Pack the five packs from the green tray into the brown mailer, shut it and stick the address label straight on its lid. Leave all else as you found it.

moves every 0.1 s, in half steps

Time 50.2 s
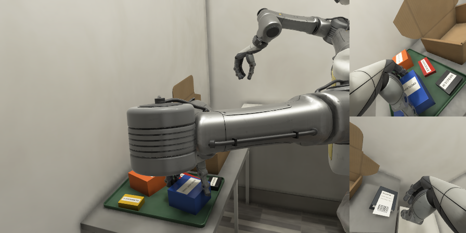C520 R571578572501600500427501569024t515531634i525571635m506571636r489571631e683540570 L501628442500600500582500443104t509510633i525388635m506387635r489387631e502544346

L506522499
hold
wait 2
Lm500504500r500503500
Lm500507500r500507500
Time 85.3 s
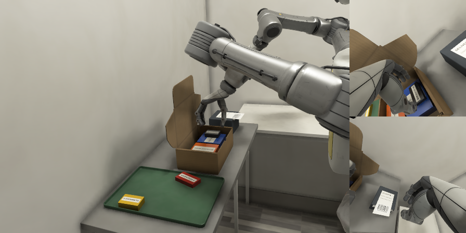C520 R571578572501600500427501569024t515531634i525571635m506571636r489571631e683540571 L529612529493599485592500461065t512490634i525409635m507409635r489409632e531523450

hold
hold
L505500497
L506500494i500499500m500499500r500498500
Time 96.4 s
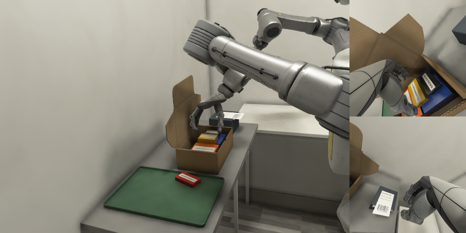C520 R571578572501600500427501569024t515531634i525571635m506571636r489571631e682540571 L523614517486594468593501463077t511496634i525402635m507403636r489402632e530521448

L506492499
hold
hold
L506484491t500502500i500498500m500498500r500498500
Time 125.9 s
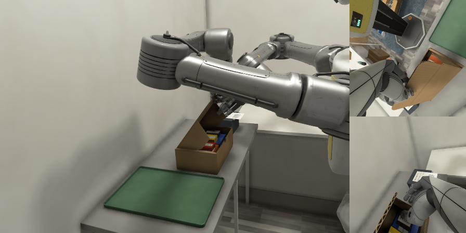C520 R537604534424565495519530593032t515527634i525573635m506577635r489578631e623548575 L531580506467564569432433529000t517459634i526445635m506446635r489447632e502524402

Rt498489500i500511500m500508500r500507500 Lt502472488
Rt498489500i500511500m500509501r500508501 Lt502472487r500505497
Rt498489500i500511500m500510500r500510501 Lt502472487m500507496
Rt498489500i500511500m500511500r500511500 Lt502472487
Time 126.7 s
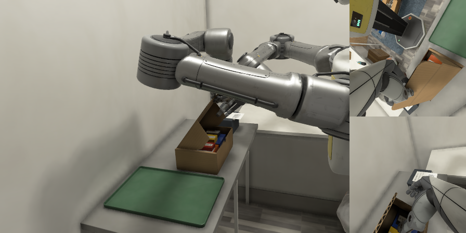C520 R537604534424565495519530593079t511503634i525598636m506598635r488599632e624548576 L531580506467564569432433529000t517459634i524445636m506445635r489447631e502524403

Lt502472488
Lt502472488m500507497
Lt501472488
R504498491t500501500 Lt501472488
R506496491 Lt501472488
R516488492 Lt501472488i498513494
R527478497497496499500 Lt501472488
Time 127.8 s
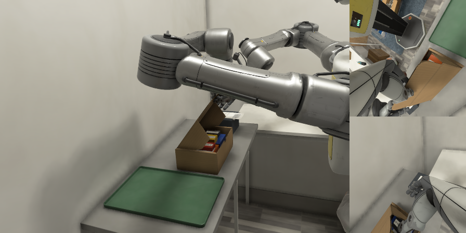C520 R539596544434569470499540592079t511503634i525598636m506599635r488599632e649539577 L531580506467564569432433529000t517459634i525445635m507445636r489447631e502524402

R459478559475444490500 L504500500t501472487
R450488541475444490500 Lt501472488
R443498515475444490500 Lt501472488
R439508486475444490500 Lt501472488
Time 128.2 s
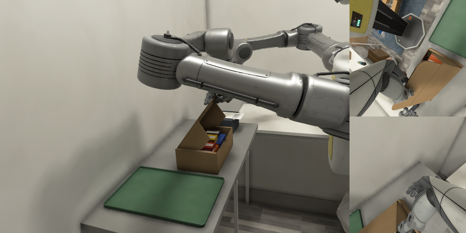C520 R531595549456566439473555579079t511503634i525598636m506599635r488599632e654542577 L531580506467564569432433529000t517459634i525445635m507445636r489447631e502524402

R436516462476442489500 Lt501472488
R434522447476440489500 Lt501472488i497512495
R435524437475438487500 Lt501472488
R440524424476438489500 Lt501472488
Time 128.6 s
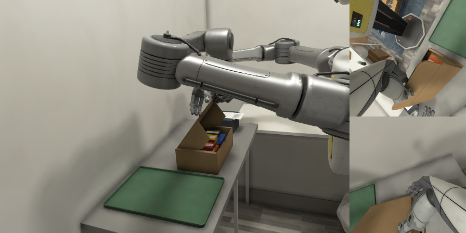C520 R516599541498553415450573547079t511503634i525598636m506599635r488599632e630555577 L531580506467564569432433529000t517459634i524445636m507445636r489447631e502524402

R447526404479438489500 Lt500472487
R454530385482440490500 Lt500472487
R470534373488454496500 L504500500500500500500t500472488
R487534371494470499500 Lt500472488
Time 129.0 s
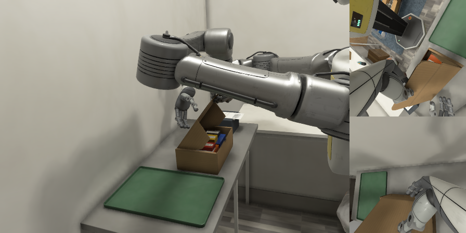C520 R505605530523542413445580524079t511503634i525598636m506599635r488599632e604565568 L531580506467564569432433529000t517459634i524445636m507445636r489447631e502524403

R506530378 Lt500472488
R515522389 Lt500472488
R529512406499484503500 Lt500472488
R535504421 Lt500472488
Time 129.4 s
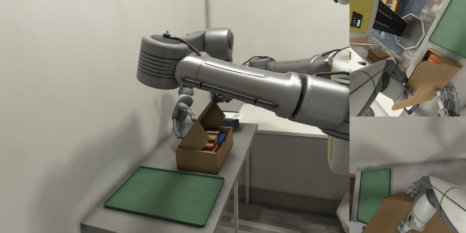C520 R502612519524542413446581523079t511503634i525598636m506599635r488599632e599569565 L531580506467564569432433530000t517459634i524445636m507445636r489447631e503524403

R537498434 Lt500472488
Lt500472488
R531492440 Lt500472488
Rt500499500 Lt500472488
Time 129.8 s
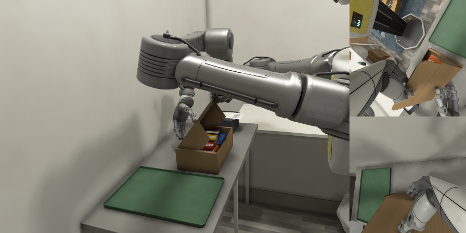C520 R503612517525542413446581523078t511504634i525598636m506599635r488600632e599570565 L531580506467564569432433530000t517459634i524445636m507445636r489447631e502524402

Lt500473488
L504500500502500503500t500473488
Rt500498500r500499500 L504500500506500513500t500473488
L507502500510498524500t499473488
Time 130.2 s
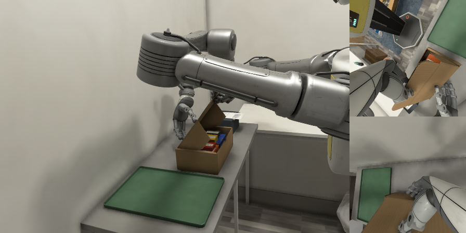C520 R503612517526542413446581522078t511504634i525598636m506599635r489600631e599569565 L531580506463560571436428528000t517459634i524444636m507446636r489448631e503523402

L509504499515498531500t499473488
Rt500497500r500498500 L511506498516500537500t499472488
L512510497516500540500t499472488i498514494
L515514498516500540500t499473488r500501499
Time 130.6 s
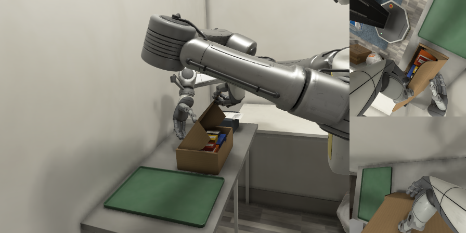C520 R503612517526541413445581522077t511505634i525598636m506599635r489600631e599569565 L532581505451543576454413520000t517459634i525443636m507445636r489450630e507515405

Rt499495499 L515518498518500540500t499473488e507510533
Rr500497500 L515522498518498540500t499472488i497513495e506518539
R526500455t499493499 L513524499517498542500t499472488m499506497r500499500
Rr500496500 L512526500517498542500t499472488
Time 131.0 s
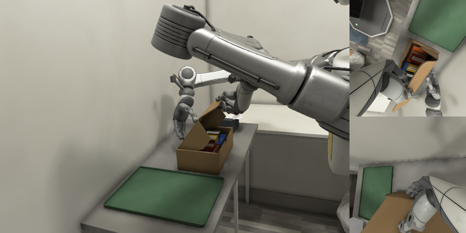C520 R503611516528541413445581521076t511506633i525598636m506599635r489601631e599570565 L534585504442516580483402507000t517460634i526443636m506446635r489450629e512511415

Rt499492500r500495500 L512528500518498543500t499472488
Rt499491500 L510532501518498543500t499472488i496514494
L510536501518498540500t499472488
Rt498490499r500495501 L508538502515498535500t499472488e491566539
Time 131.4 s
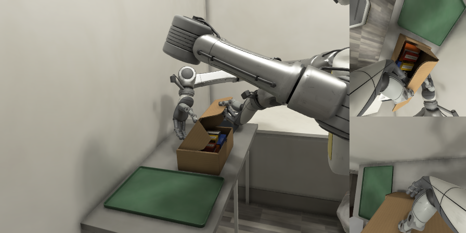C520 R503611515528541413445581520076t511506634i525598636m506599635r489600631e598570565 L535590504441489580511401495000t517460634i526444636m506447635r489449629e518517430

L505540504512498526500t499472488e490562525
Rt498490499r499495501 L500542504508500521500t499472488
L494544506507500519500t499472488i497511496m500504498
Rt499491499r499497500 L488540510507498519500t499471488i497510496
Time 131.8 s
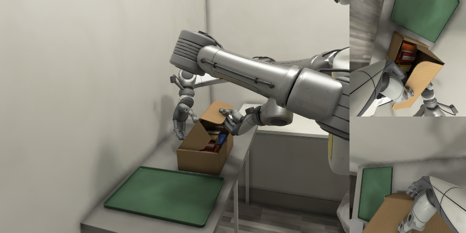C520 R503612516526541413445581522079t511503634i525598636m506599635r489597632e599570565 L535597504445475579526404488000t517460634i525447635m506446635r489445631e521526440

L481534512508498516500t499471487i497508496r500504498
Rt499497500i500499500r499500500 L481526512507498515500t499471488i498507497r500507497
Rt500505500i500497500m500498500r500501500 Lt499471488r500510495
Rt500507500i500496500r500502500 L495504503502496503500t499471488i499506498r500512494
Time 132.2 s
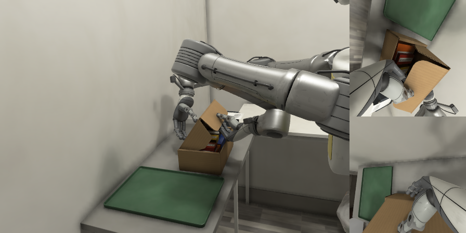C520 R503611516527541413446581521078t511503634i525597636m506598635r488598631e599569565 L532600506447468579534407485000t517460634i525448635m507444636r489440633e521533443

Rt500507500 Lt499471488i499505498r500513494
Rt500508500 Lt499471488
R523502457500488504500t500505500i500501500 L499502503501496497500t499481493i499503499m500505498r500508496
R524502456500484504500t500503500m500501500 L506508501500492496500t500495499i500501500m500501500r500502499
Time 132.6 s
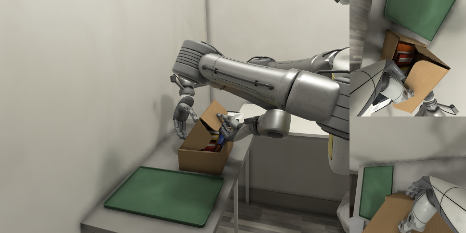C520 R503611515528541413445581520075t511505634i525595636m506597635r489600631e598569565 L532601506446468578534407486000t517461634i525447635m507444636r490440633e521533444

R524502456501482502500t500502500i500502500 L510514501498490489500t500501500i500499500m500499500r500499500e476516477
Rt500501501i500502500 L506516501495492484500
R525496454500484504500 L504518502493496481500t500499499i500498500m500498500r500499500
Rt500497500i500502500 L504516500490498473500m500498500r500499500
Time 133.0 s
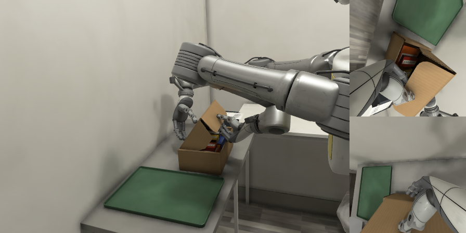C520 R503612517529541414445581520075t511506634i525597636m506598635r489599631e598570564 L532603506440475576527404490006t516467635i525447635m507443636r490438633e521534443

R529492444501484506500m500501500r500501500 L508516497487500464500t500498499i500496500m500496500r500496500
R530492443501484506500 L511514495484500456500t500499498i500489500m500491499r500495498e440490415
R532492442500484507500 L514512496481500451500t500500497i500486500m500489499r499490498e442490411
R533492444502484511500 L517510497479500447500t500502497i500485500m500488499r499490499e442496407
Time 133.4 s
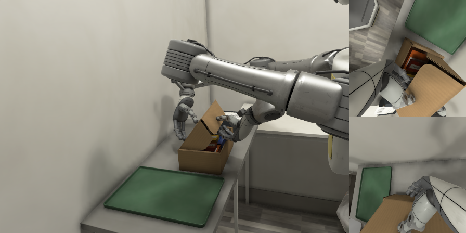C520 R503613517527543414443579522079t511504634i525598636m506598635r488599631e599570565 L533607505437501577499400501022t515474635i525437635m507435635r489432631e514531434

R533492447503484512500 L520510494478500446500t499505498i500487501m500489500r499490500e444506407
R532494449504486514500e462516474 L524512492479500444500t499507498i500488500m500489500r500491500e447518413
R531496452504488518500 L524512492481500448500t499510499i500489500m500489500r500491500e455528424
R531496455506490520500 L524514492483500454500t498511499i500490500m500490500r500491500
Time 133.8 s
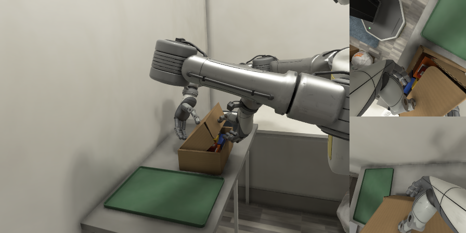C520 R504612516523549416435572524077t511505634i525598636m506598635r488600631e603569568 L537610503445538574459410516047t513482632i525419635m507419635r489418631e508528421

R530500458507490519500t500498500 L525518494486500462500t498510500
R528500461507492519500t500497500 L525520494490496469500t498510501
R525502465507494519500 L522522493492494476500t499503502
R525502468506494517500t499496500 L517522494494494483500i500501500
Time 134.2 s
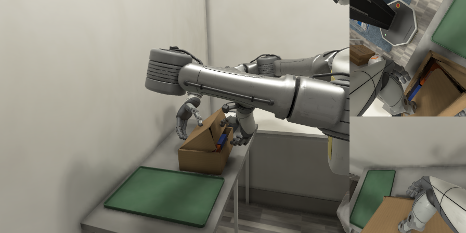C520 R506613515518554418428564526077t511505634i525598636m506598635r488600631e608569570 L540614502453552572445420522057t512488633i525415635m507414635r489414631e504532417

R523502469505494516500 L517522494497496488500t500493501i500505500m500503500
R521500470504494514500 L515524493497496492500t501484499i499509499m500505499
R518500472506494513500t499496500 L515524493496494493500t500498501i500498500m500499500
R518500472506494513500 L515522493497494495500m500498500
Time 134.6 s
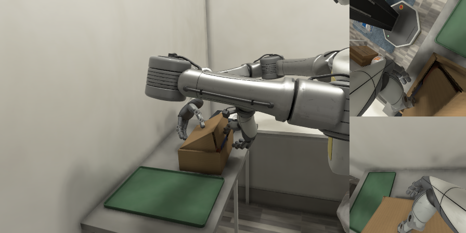C520 R507614515512559420422556529080t511502634i525598636m506598635r488600631e612569572 L542619501456555571441423523041t514476633i524421635m507417635r489414631e504536417

R520500471504494514500 L513520494t498509501
R521500473503496512500t500498499 L513516494t499509500
R518502477505496511500t500498499 L513516494t498509500
R517502478505496511500 L513516494t499509500
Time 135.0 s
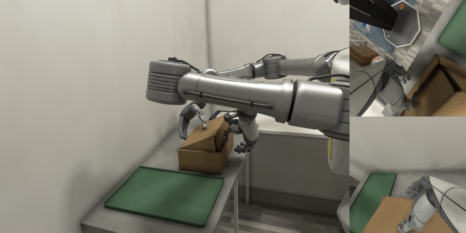C520 R508614514507562422418548531079t511503634i525598636m506598635r488600631e616569573 L544622501456555571440423523051t513482634i525414635m507415635r489414631e503539418

R515502479506496513500 L513516494t499508500
R515504479505496511500t500498500 L515514493
R513502480504496510500 L515512493t499507500
R512502481503496508500 L510508494
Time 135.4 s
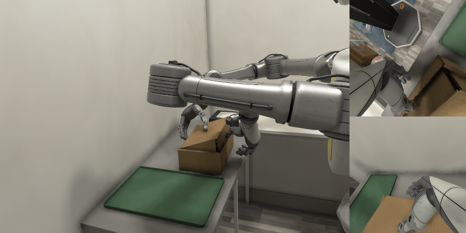C520 R509615514503564423415542532079t511503634i525598636m506598635r488600631e618570574 L545624500456556571440423523054t513485634i525414635m507415635r489414631e504541419

hold
Lt499505501
hold
R510500482 L509500492
L518490479t499505500
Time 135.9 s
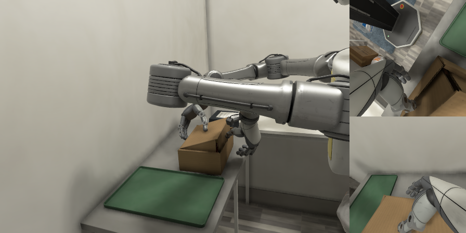C520 R509615514503564423414541531078t511504634i525598636m506598635r488600631e619570574 L545624500456556571440423523055t513486635i525414635m507415635r489414631e503541419

R510500482502498503500 L522476463496500500500t499504500e485498465
R513502480505498511500 L506456442489514502500t500501500e481476436
R517504478507496519500 L484440430483528503500t501496500
R518510479512498526500 L465430425480538506500
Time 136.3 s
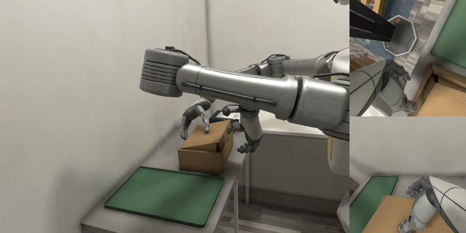C520 R509616514499566425412535532079t511503634i525598636m506598635r488600631e621571574 L545616490464559572446424535057t512488635i525414635m507415635r489414631e502532409

R517512482513500528500 L450428428478546507500
R517510485510500527500 L440432434478550509500
R513508487509498522500 L432438444476554510500
R510508489507500519500t500499500 L426450457473556510500
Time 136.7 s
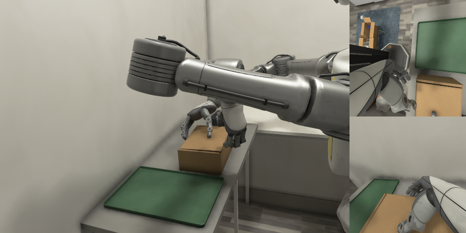C520 R511618513486570430407516534080t511503634i525598636m506598635r488600631e627572576 L532602476486569571469429563054t513485634i525414635m507415635r489414631e500524385

R506508491507500515500 L422462473473554510500e492520476
R506506494 L416472487476554510500e494522509
L414478495476554510500
R504506495501502502500 L419484499476554510500
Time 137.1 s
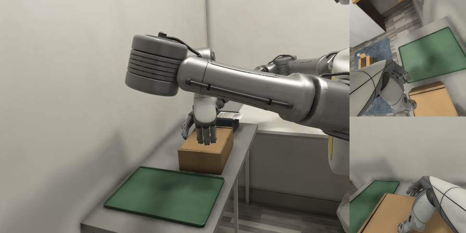C520 R512618512482570431406509534080t511503634i525598636m506599635r488600631e629572576 L513596471509582556507443582054t513485634i525414635m507415635r489414631e501522380

L430488501476550510500
Rt500500501 L446492501481540507500
R503506493 L465494501487528506500
L486498500
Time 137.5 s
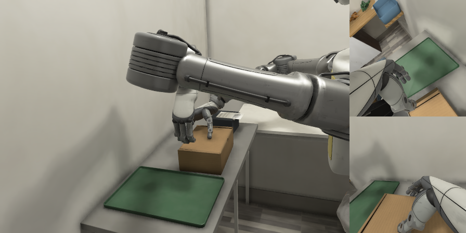C520 R512618512482570431407510534080t511503634i525598636m506599635r488600631e629572576 L502594471519589542531454583054t513485634i525414635m507415635r489414631e501521383

L502500499
hold
Rt500500499
hold
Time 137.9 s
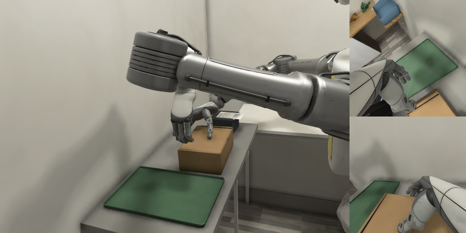C520 R512618512482570431406510534079t511503634i525598636m506599635r488600631e629573576 L501594471518589542531454583054t513485634i525414635m507415635r489414631e501521383

hold
L509502499
hold
Rt500501500 L511504498
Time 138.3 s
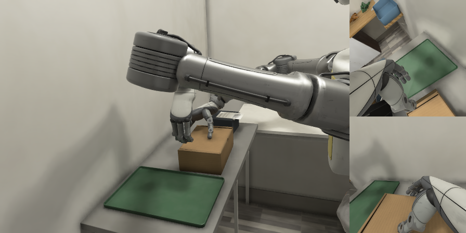C520 R512618512482570431406510534080t511503633i525598636m506599635r488600631e629573576 L501594471518589542531454583054t513485634i525414635m507415635r489414631e501521383

hold
hold
R505500492500500500500
Rt500501501
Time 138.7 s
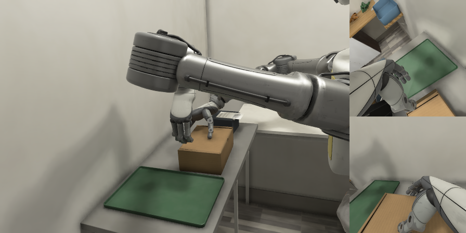C520 R512618512483570431406510534079t511503633i525598636m506599635r488600631e629573576 L501595471518589542531454583054t513485634i525414635m507415635r489414631e501521383

Rr500499500
hold
R502500492
hold
R499492494
